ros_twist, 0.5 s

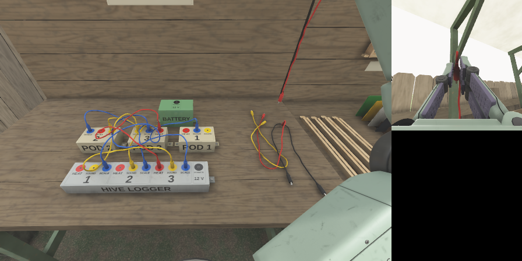R 733 -264 768, 65 -37 66, -49 -87 0, 11. Base. Head 0 40. Camera 241 0 501, 77 0 -64, 0 -100 0

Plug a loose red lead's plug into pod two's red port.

twist: {linear: {x: 0.017, y: 0.004, z: 0.115}, angular: {x: -0.28, y: -0.48, z: 0.00}}
gripper: {position: 0.000}
cmd_vel: {linear: {x: 0.000, y: 0.000}, angular: {z: 0.000}}
head: {pan: 0.00, tilt: 0.00}
